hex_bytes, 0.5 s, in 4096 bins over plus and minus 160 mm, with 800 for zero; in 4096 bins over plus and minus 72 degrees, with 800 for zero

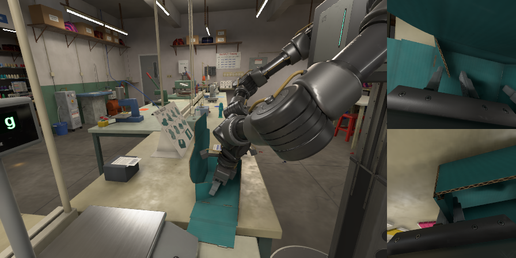R 131 420 786, -36 93 10, -26 1 -97, 9. L 64 412 613, -32 92 21, 28 -12 95, 40. Base. Camera 454, -1 28 96, 100 3 0

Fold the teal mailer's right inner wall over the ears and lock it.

800800800800800800FFF9A99008847F988E807A24800800800
